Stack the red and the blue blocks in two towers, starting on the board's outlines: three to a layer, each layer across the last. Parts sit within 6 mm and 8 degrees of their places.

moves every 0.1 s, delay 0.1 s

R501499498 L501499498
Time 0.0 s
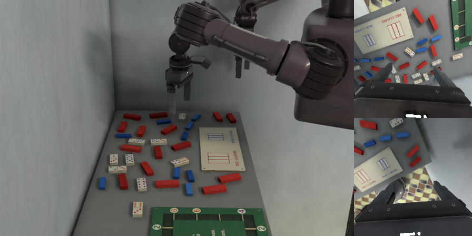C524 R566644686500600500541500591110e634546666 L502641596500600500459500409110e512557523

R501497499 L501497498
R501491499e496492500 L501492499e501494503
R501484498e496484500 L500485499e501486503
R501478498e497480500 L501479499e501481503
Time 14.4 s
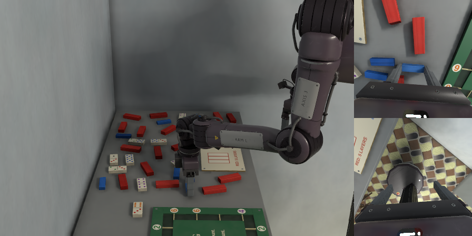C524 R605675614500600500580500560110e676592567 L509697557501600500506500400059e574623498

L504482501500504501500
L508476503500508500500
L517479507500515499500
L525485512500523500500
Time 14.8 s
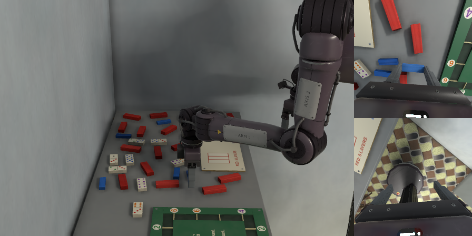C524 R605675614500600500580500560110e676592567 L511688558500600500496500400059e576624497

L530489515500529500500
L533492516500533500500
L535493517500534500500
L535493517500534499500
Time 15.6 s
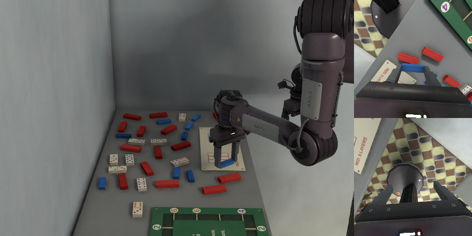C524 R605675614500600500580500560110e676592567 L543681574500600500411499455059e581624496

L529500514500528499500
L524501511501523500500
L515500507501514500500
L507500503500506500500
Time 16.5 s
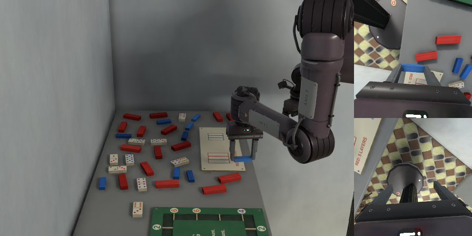C524 R605675614500600500580500560110e676592567 L553682579500600500400500490059e580624498

B505495498
B513487495
B521479492
L499501504 B529471488
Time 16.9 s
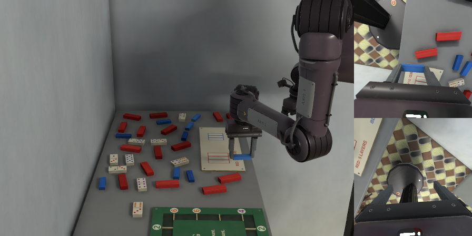C524 R604674618500600501581500559110e675592570 L552681583500600501400500491059e579624501

B536464486
B540459484
B542457483
B543456482
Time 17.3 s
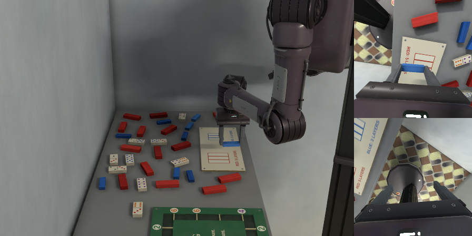C524 R599675645500600500584500555110e667592593 L545682613500600500400500496059e567624530

B542457483
B539460484
B536464486
B530470488
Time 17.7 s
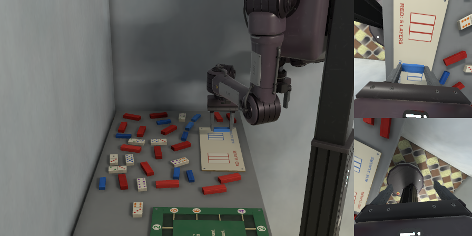C524 R596675667500600500586500551110e662592610 L541682638500600500400500501059e560624551

B523477491
B514486494
B506494497
hold
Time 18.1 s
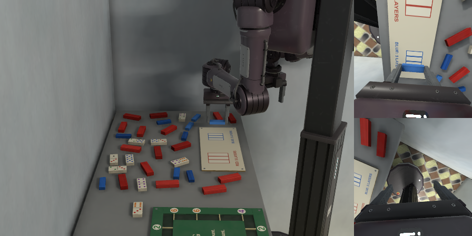C524 R594675680500600499587500549110e660591624 L539682652500600500400500504059e555624567

hold
hold
hold
hold
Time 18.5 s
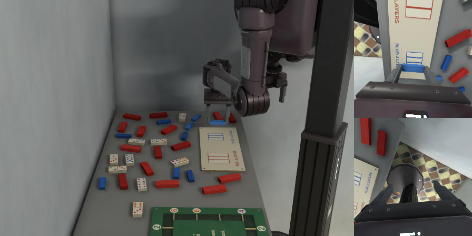C524 R595675679500600500587500549110e659592623 L539682651500600500400500504059e555624567

hold
hold
hold
hold
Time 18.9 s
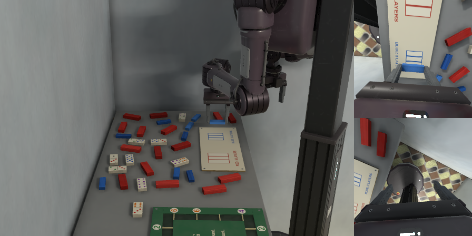C524 R594675679500600500587500549110e659592623 L539682652500600500400500504059e555624567

L500500499
L499504499
L498509498
L499513498
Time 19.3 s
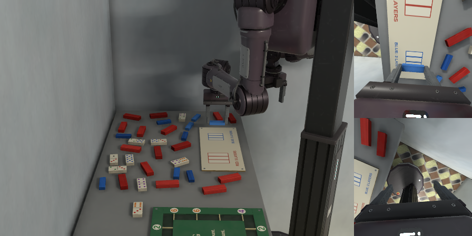C524 R594675679500600500587500549110e659592623 L538683652500600500400500503059e554624567

L500514498
L499509498
L500503499
hold
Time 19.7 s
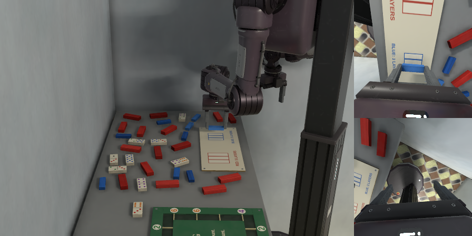C524 R594675679500600500587500549110e659592623 L538688651500600500400500504059e550624566

hold
hold
L500503498
L500508497
L500511497
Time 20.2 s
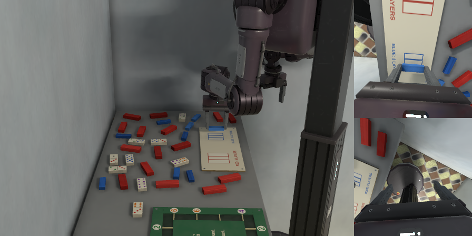C524 R594675679500600500587500549110e659592623 L538689651500600500400500504059e549624566

L500512498
L501511499
L501509500
L501506499
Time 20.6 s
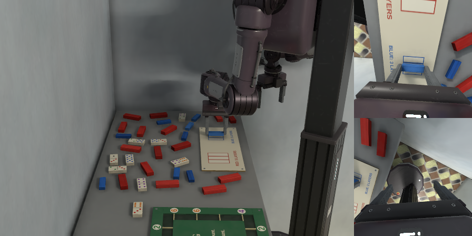C524 R594675679500600500587500549110e659592623 L538694651500600500400500503059e546623566

L500502499500500500516
hold
hold
hold
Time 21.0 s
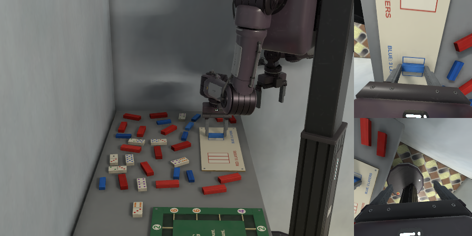C524 R594675679500600500587500549110e659592623 L538695651500600500400500503059e545623566

hold
hold
hold
L501497499
L500493499501499500500
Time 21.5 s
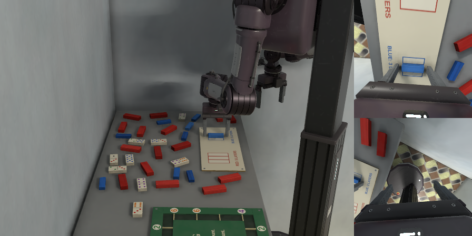C524 R594675679500600500587500549110e659592623 L538695650500600500400500503075e545623566

L496487496501497500500
L490484490500495500500
L479486480500490500500
L468491471501484500500
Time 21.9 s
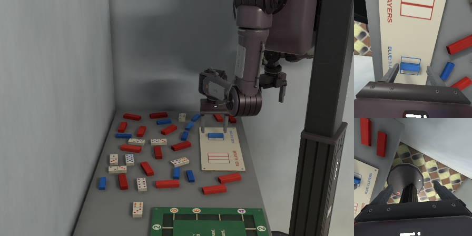C524 R594675679500600500587500549110e659592623 L533689646500600500400500494075e551623562

L460495464501480500500
L455497461500477501500
L453499459500476501500
L453500459501477501500
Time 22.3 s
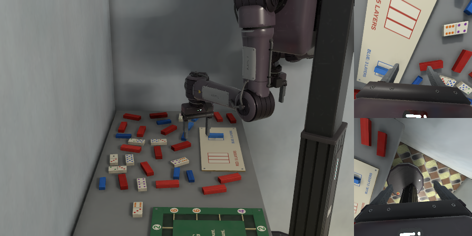C524 R594675679500600500587500549110e659592623 L515688632499600501406500465075e556623556

L453499460501477501500
L453499459500477501500
L453500459500477501500
L453500459500476501500
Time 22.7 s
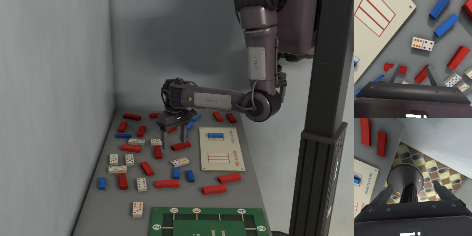C524 R594675679500600500587500549110e659592623 L491688611498600502428500431075e561623558

L453499460500476501500
L453499459500477501500
L452500459500477501500
L453501459500477501500
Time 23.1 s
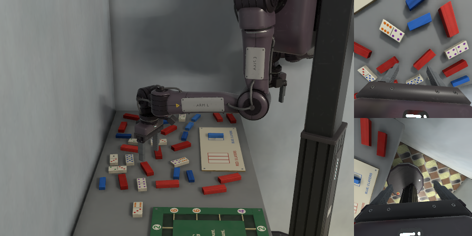C524 R594675679500600500587500549110e659592623 L470688593497600502457500410075e553624563

L453501459500477502500
L453501459500477502500e463496493
L455501460499478501500
L460501464499480501500
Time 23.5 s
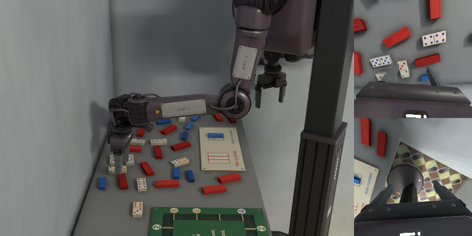C524 R594675679500600500587500549110e659592623 L449689575495600500491500400075e537622562

L471501474500484501500
L481500483500490501500
L491499492499495501500
L498499497
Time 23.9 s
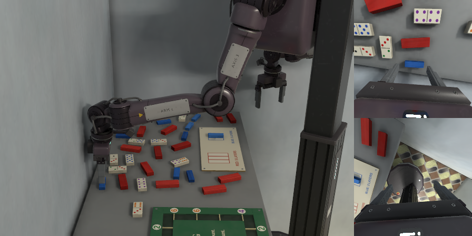C524 R594675679500600500587500549110e659592623 L439690567495600500508500400075e529620561

L501499500500500501500
hold
hold
hold
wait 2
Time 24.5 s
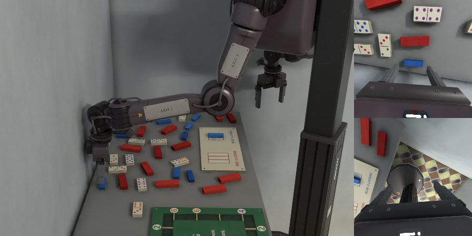C524 R594675679500600500587500549110e659592623 L439690567494600499509500400075e529619560

L502498501
hold
L501499501
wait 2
L501502499
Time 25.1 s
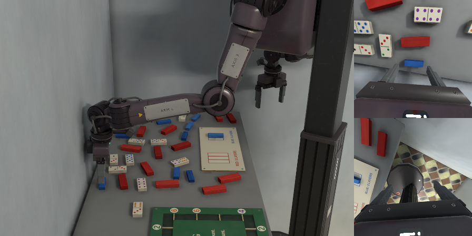C524 R594675679500600500587500549110e659592623 L439690567494600499509500400075e529619560

L501506499
L502510499500499500500
L502511499
L501510500
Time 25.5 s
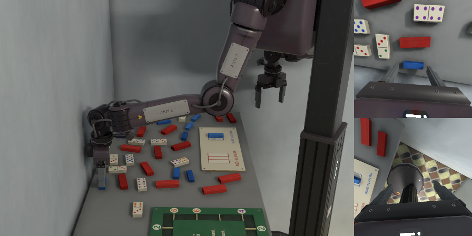C524 R594675679500600500587500549110e659592623 L439694567494600499510500400075e529619560

L501507500500500500483
L501504500
L501501500500500501460
L501499500500500501460
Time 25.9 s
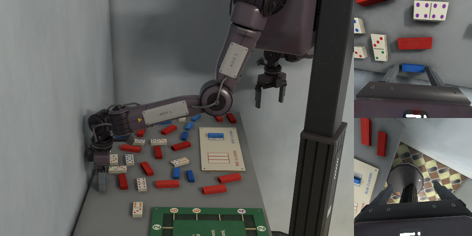C524 R594675679500600500587500549110e659592623 L439697566494600499510500400075e528619559

L501499500500500500460
L501499500500500500460
L501499500500500500490
L501499501500500500490
L501498501500500500490
L501495500
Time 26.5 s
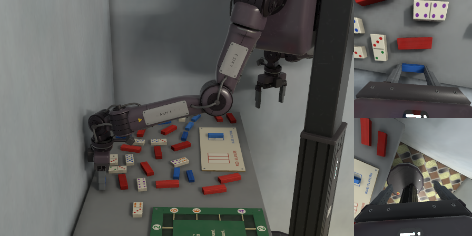C524 R594675679500600500587500549110e659592623 L439697567494600499510500400059e528619559

L501491500
L502485501
L505481503500499500500
L513485510500495500500
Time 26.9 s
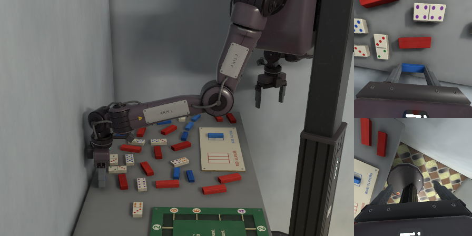C524 R594675679500600500587500549110e659592623 L439693567494600499510500400059e529619560

L523491518500491500500
L534495527500486500500
L542498533500482500500
L547499537500481500500
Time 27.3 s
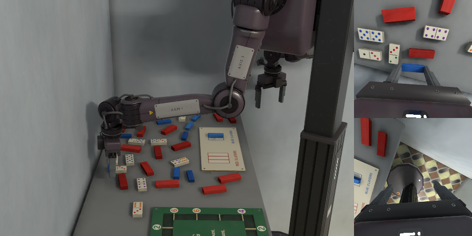C524 R594675679500600500587500549110e659592623 L451689576494600498527500404059e544623563

L548499538500481500500
L548500538500480500500
L547500538500480499500
L547500538500480499500
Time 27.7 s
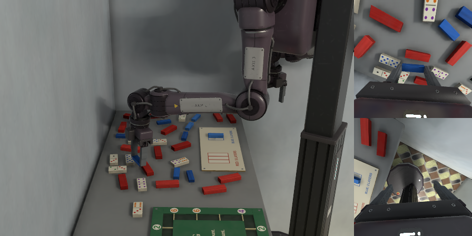C524 R594675679500600500587500549110e659592623 L472689593495600496555500417059e559623559

L547501537500480500500
L548501537500480500500
L548500537501481500500
L548500538501481500500
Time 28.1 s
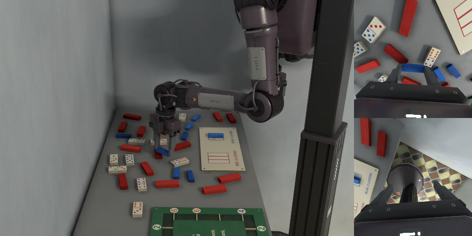C524 R594675679500600500587500549110e659592623 L491689607496600495576500435059e562622554

L548501538500480500500
L548501538500480499500
L547501538500480499500
L547500538500480500500
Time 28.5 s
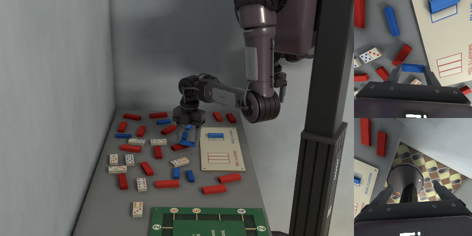C524 R594675679500600500587500549110e659592623 L515689626498600494593500464059e557622553

L546501536500481500500
L540501531501484500500
L533500525501487500500
L521500516500492500500
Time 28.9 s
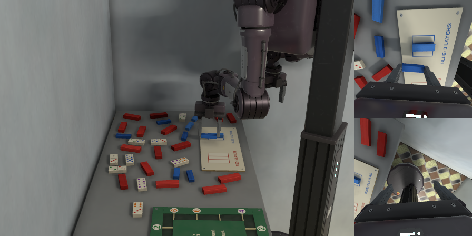C524 R594675679500600500587500549110e659592623 L534690641499600494600500491059e554624562

L510500507500496500500
L503499502
hold
hold
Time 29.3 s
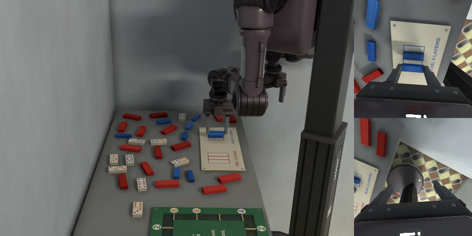C524 R594675679500600500587500549110e659592623 L538690644500600494600500497059e554624564

hold
hold
L499500498
hold
L500500499
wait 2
